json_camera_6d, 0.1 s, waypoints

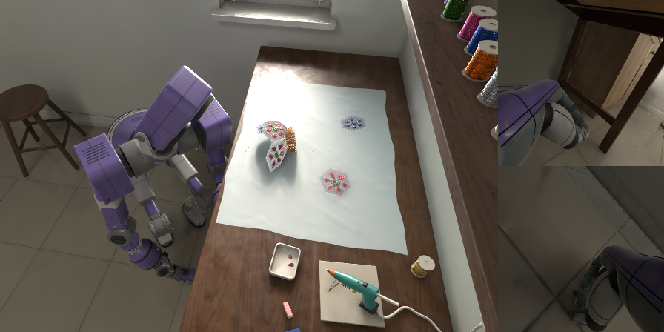R -284 565 1593, 0 71 71, 99 -8 8, 2, tips 18 34 104, 19 60 105, 6 43 73, -10 40 65. L -68 442 1220, -43 90 -4, -80 -36 48, 0, tips 14 -42 123, 17 -53 125, 6 -44 68, -10 -41 60. Camera 1590, -1 -63 -78
{"right": {"position": [-0.284, 0.565, 1.593], "rotation": [-0.110, -0.701, 0.705, 0.994, -0.079, 0.077], "gripper": 0.002, "thumb": [0.018, 0.034, 0.104], "index": [0.019, 0.060, 0.105], "middle": [0.006, 0.043, 0.073], "ring": [-0.010, 0.040, 0.065]}, "left": {"position": [-0.068, 0.442, 1.220], "rotation": [-0.418, -0.242, -0.876, -0.798, -0.363, 0.481], "gripper": 0.000, "thumb": [0.014, -0.042, 0.123], "index": [0.017, -0.053, 0.125], "middle": [0.006, -0.044, 0.068], "ring": [-0.010, -0.041, 0.060]}}

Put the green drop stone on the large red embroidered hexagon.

{"right": {"position": [-0.288, 0.564, 1.597], "rotation": [-0.166, -0.716, 0.678, 0.986, -0.134, 0.100], "gripper": 0.009, "thumb": [0.017, 0.029, 0.106], "index": [0.018, 0.064, 0.107], "middle": [0.006, 0.044, 0.074], "ring": [-0.010, 0.040, 0.066]}, "left": {"position": [-0.067, 0.442, 1.220], "rotation": [-0.410, -0.250, -0.877, -0.796, -0.371, 0.477], "gripper": 0.000, "thumb": [0.016, -0.045, 0.122], "index": [0.018, -0.050, 0.125], "middle": [0.006, -0.044, 0.068], "ring": [-0.010, -0.041, 0.060]}}
